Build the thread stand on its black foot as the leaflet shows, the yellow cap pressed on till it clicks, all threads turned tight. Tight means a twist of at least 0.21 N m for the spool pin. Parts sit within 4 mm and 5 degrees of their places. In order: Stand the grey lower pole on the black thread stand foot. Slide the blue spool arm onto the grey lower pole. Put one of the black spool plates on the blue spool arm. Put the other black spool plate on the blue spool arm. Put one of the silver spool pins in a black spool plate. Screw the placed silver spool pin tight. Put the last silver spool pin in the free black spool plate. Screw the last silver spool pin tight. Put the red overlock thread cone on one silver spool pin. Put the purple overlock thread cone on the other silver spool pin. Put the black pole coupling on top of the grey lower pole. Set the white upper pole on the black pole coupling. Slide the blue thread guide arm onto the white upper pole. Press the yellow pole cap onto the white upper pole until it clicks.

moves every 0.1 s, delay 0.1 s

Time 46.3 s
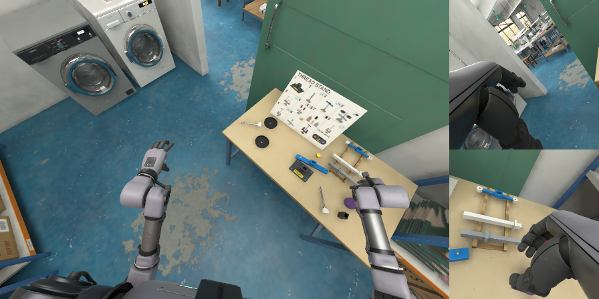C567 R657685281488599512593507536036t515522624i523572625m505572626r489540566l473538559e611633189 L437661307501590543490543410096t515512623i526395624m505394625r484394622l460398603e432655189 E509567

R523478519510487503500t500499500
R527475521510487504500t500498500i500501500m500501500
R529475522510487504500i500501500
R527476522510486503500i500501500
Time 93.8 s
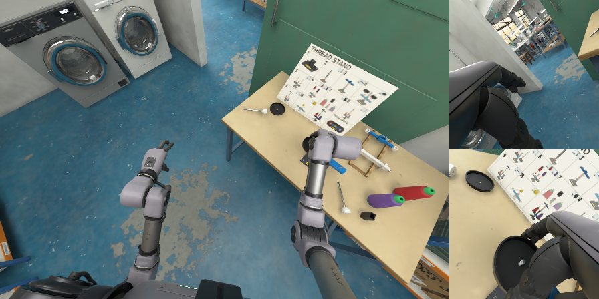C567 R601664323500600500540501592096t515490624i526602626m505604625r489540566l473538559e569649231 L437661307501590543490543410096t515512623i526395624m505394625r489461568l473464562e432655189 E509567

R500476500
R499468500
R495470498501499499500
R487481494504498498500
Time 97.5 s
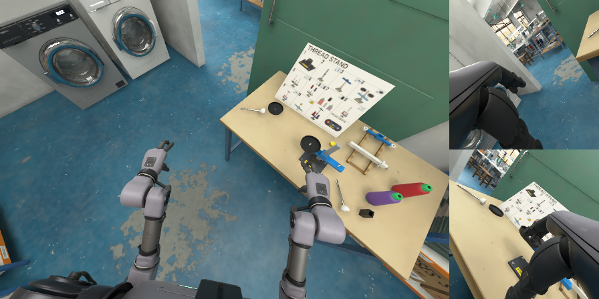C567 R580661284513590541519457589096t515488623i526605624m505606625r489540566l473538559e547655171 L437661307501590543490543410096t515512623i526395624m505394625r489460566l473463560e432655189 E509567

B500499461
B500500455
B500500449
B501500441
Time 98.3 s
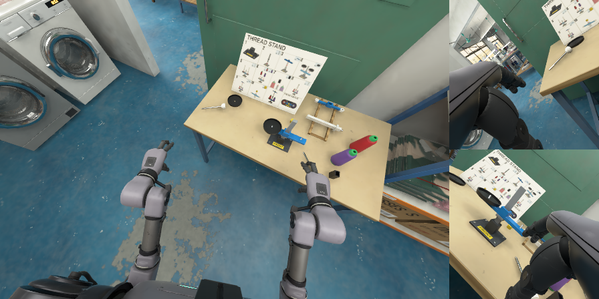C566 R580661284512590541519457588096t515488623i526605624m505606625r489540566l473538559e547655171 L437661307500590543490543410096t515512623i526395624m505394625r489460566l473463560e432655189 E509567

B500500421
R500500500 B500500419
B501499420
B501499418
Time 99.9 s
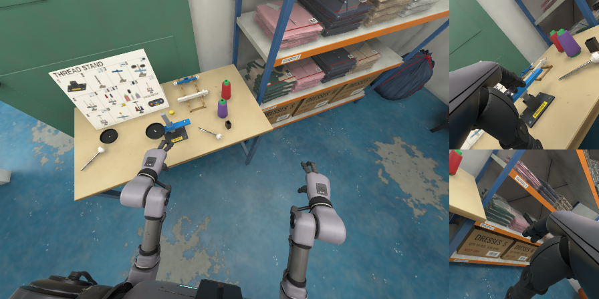C566 R580661284513590541519457588096t515488623i526605624m505606625r489540566l473538559e547655171 L437661307500590543490543410096t515512623i526395624m505394625r489460566l473463560e432655189 E509567

B500500479
B500500487
hold
hold
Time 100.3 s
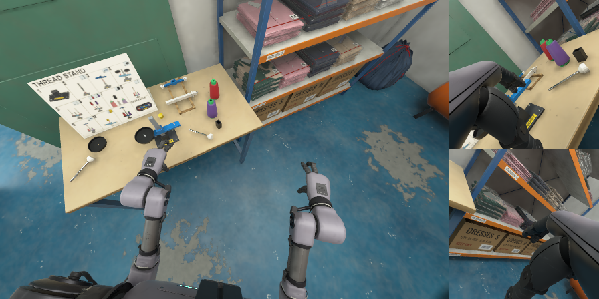C567 R580661284513590541519457589096t515488623i526605624m505606625r489540566l473538559e547655171 L437661307501590543490543410096t515512623i526395624m505394625r489460566l473463560e432655189 E509567

hold
hold
hold
L489498506499496500500
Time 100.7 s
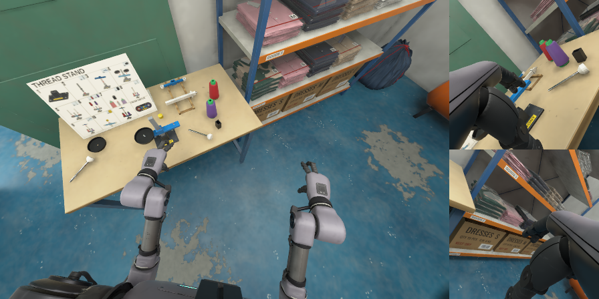C567 R580661284513590541519457589096t515488623i526605624m505606625r489540566l473538559e547655171 L437661307501590543490543410096t515512623i526395624m505394625r489460566l473463560e432655189 E509567

L478497512498493501500
L472495514498491501500
L472495513497490500500
L472496512497490500500
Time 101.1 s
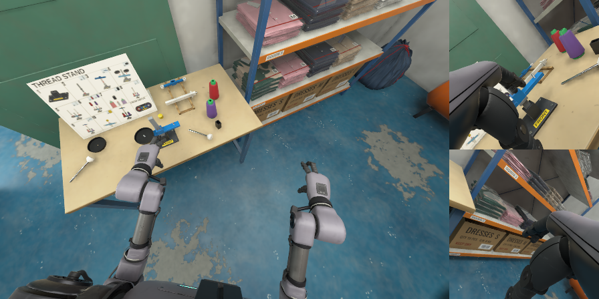C566 R580661284513590541519457589096t515488623i526605624m505606625r489540566l473538559e547655171 L427659312496592540500540408096t515512623i526395624m505394625r489460566l473463560e421655194 E509567

L472496511498490501500
L471495510498490501500
L471495509497490500500
L471496508497490499500
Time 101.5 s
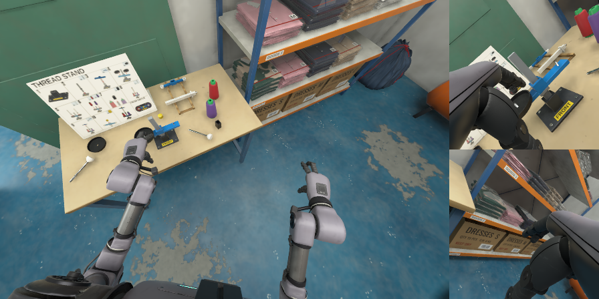C567 R580661284513590541519457589096t515488623i526605624m505606625r489540566l473538559e547655171 L415657316490593535513536408096t515512623i526395624m505394625r489460566l473463560e405651202 E509567

L471498508497490499500
L471498508497489499500
L471499508497489499500
L471500509497489499500
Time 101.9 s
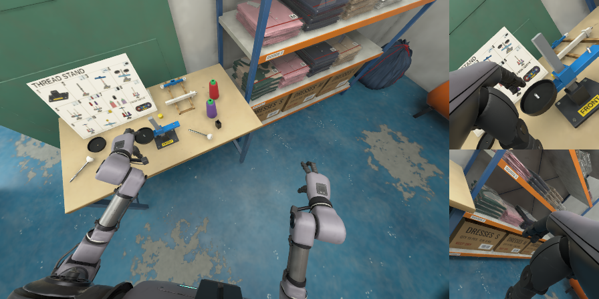C567 R580661284513590541519457589096t515488623i526605624m505606625r489540566l473538559e547655171 L401656320487595529529531410096t515512623i526395624m505394625r489460566l473463560e390643209 E509567

L471502509497489499500
L471503509498489499500
L471503509498489498500
L471504509497489498500
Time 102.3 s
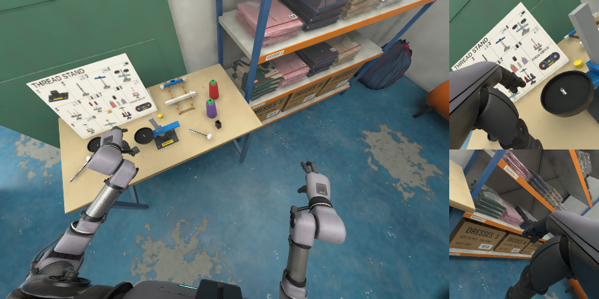C567 R580661284513590541519457589096t515488623i526605624m505606625r489540566l473538559e547655171 L388657324485596523544527415096t515512623i526395624m505394625r489460566l473463560e381636215 E509567

L471505509497489498500
L471506510498489498500
L471506510498489498500
L471507509497489497500
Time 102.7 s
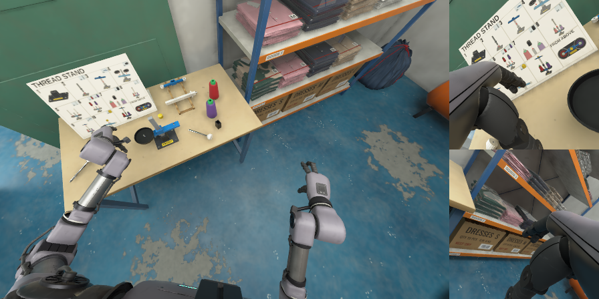C567 R580661284513590541519457589096t515488623i526605624m505606625r489540566l473538559e547655171 L375660328486598517559522422096t515512623i526395624m505394625r489460566l473463560e377632220 E509567

L472507509497489497500
L471507509498489498500
L471508509498489498500
L470508508498489498500
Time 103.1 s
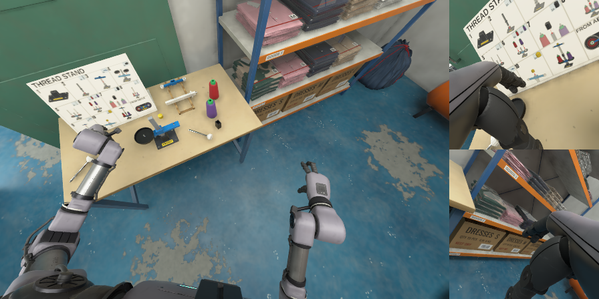C567 R580661284513590541519457589096t515488623i526605624m505606625r489540566l473538559e547655171 L363663331488599510572515433096t515512623i526395624m505394625r489460566l473463560e377631227 E509567

L470507508498488497500
L470506507498488497500
L470506506499488497500
L469506505499488497500
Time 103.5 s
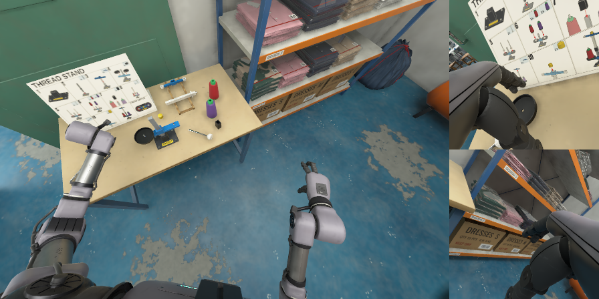C567 R580661284513590541519457589096t515488623i526605624m505606625r489540566l473538559e547655171 L349666334492600505584509446096t515512623i526395624m505394625r489460566l473463560e379631235 E509567

L467505504498487497500
L466503502498487498500
L467504501498487498500
L470509499499489498500
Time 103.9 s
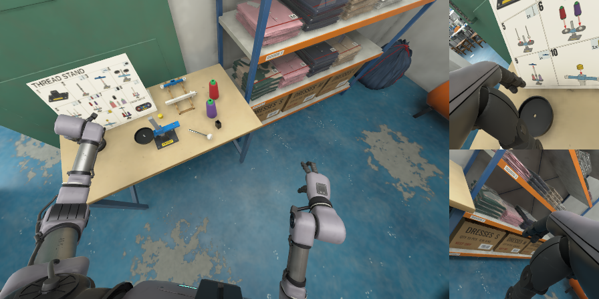C567 R580661284513590541519457589096t515488623i526605624m505606625r489540566l473538559e547655171 L335669336497600502593503464096t515512623i526395624m505394625r489460566l473463560e381629245 E509567

L476515499499491498500
L487519499499495499500
L497519500
L500513500
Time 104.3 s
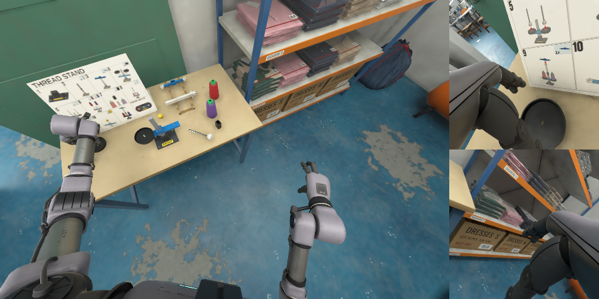C566 R580661284513590541519457589096t515488623i526605624m505606625r489540566l473538559e547655171 L327675335501600500597499474096t515512623i526395624m505394625r489460566l473463560e385627253 E509567

L500505500
hold
hold
hold
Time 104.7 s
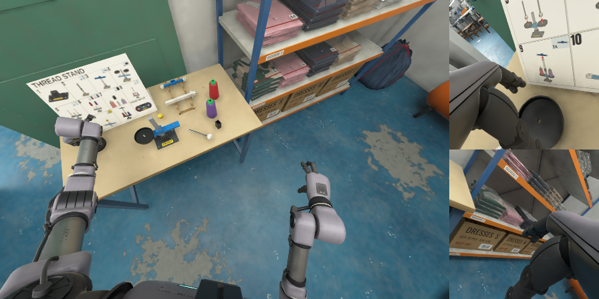C567 R580661284513590541519457589096t515488623i526605624m505606625r489540566l473538559e547655171 L326678335500600500597500474096t515512623i526395624m505394625r489460566l473463560e386627254 E509567

L500507500
L500514500
L501515500
L500513500
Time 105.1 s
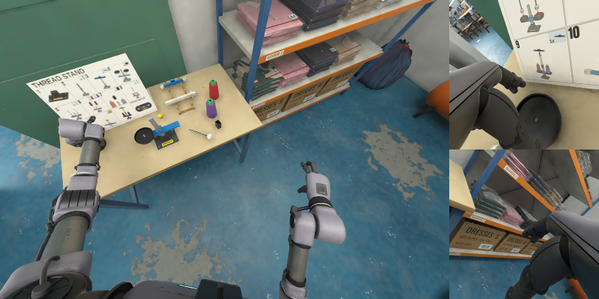C567 R580661284513590541519457589096t515488623i526605624m505606625r489540566l473538559e547655171 L327681335500600500597500474096t515512623i526395624m505394625r489460566l473463560e387628255 E509567

L500512500
L500510500
L500506500
hold
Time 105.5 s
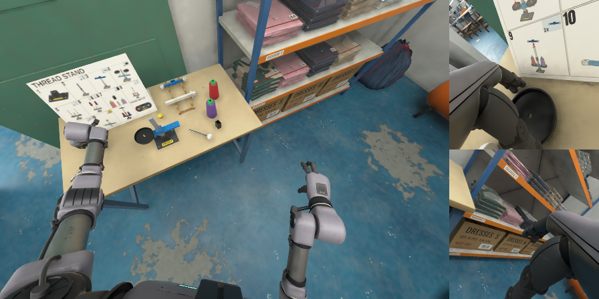C567 R580661284513590541519457589096t515488623i526605624m505606625r489540566l473538559e547655171 L327686335500600500597500474096t515512623i526395624m505394625r489460566l473463560e389629256 E509567

hold
L500500500t500498501i500501501m500502500
Lt500495501i500505501m500505500
Lt500492501i499508501m500508500
Lt500491501i499508500m500510500
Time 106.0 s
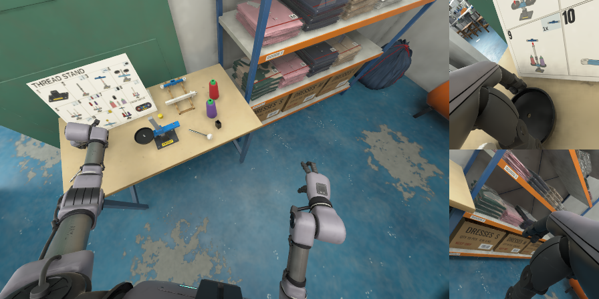C567 R580661284513590541519457589096t515488623i526605624m505606625r489540566l473538559e547655171 L327686335500600500597500474094t515508624i525400626m505397625r489460566l473463560e390629257 E509567

Lt500496500m500510500
Lt500489502i500499499m500503500r500500499l500500499
Lt501475502i500504502m500507500r500500497l500500497
Lt501465501i499511503m500512500
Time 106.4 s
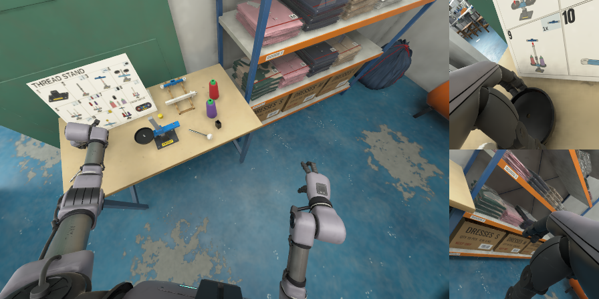C567 R580661284513590541519457589096t515488623i526605624m505606625r489540566l473538559e547655171 L327686335500600500597500474085t515503625i525403626m505403625r489460566l473463559e390629257 E509567

Lt501470500i499514503m500516500r500500497l500500497
Lt501470499i499517502m500519499r500500497
Lr500500497l500500498
Lt502470499r500500497l500500498
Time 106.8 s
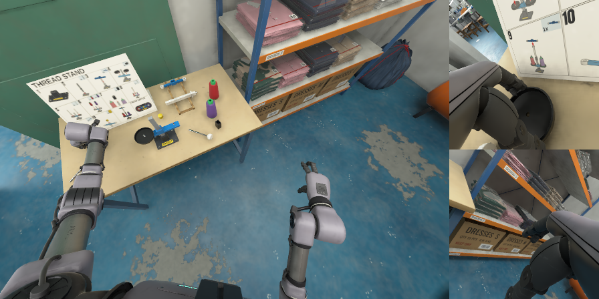C567 R580661284513590541519457589096t515488623i526605624m505606625r489540566l473538559e547655171 L327686335500600500597500474083t514500625i525403627m505402625r489460561l473463556e390629257 E509567

Li499515502r500499497l500500498
L500498500
L501488501r500499498l500499498
L505477503500501500500
L518471510500504501500
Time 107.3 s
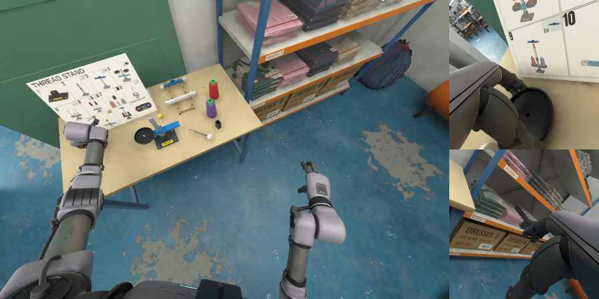C567 R580661284513590541519457589096t515488623i526605624m505606625r489540566l473538559e547655171 L327684336500600500597500474083t514501625i525403627m505403625r488459558l473462553e389629256 E509567

L532471517500507502500t503469499r500499499l500499499
L541474521500508501500
L540477521499509501500
L535480519499509501500
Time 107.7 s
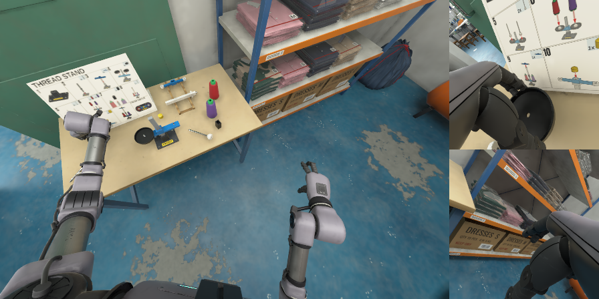C567 R580661284513590541519457589096t515488623i526605624m505606625r489540566l473538559e547655171 L339672342498600500594502466083t515501625i525403627m505403625r488458556l472461552e390630255 E509567

L529485516500507501500r500499499l500499499
L528486515500507500500
L529487515499508500500
L528488515499509500500
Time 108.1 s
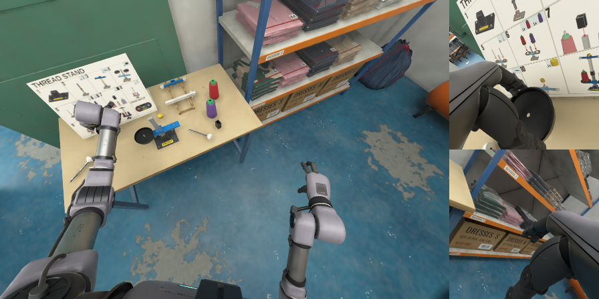C567 R580661284513590541519457589096t515488623i526605624m505606625r489540566l473538559e547655171 L353664349496600500589503454083t515501625i525403627m505403625r488457555l472460551e396632259 E509567

L527489515499509500500
L527490514499509500500
L527493514499509499500
L526495514499509498500
